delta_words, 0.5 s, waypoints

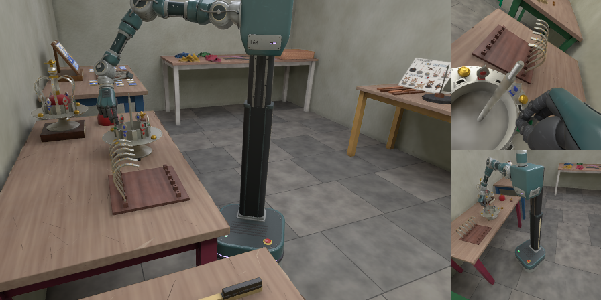R -469 422 1246, 4 99 11, 21 10 -97, 0, tips 20 53 119, 25 57 126, 5 40 119, -10 43 56, -22 42 51. Base. Camera 1308, 1 40 92, 100 -3 0

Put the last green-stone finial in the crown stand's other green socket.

R down 4 tipaway 0t501526481i494476488m499493495r500500500l500500500 B500500500
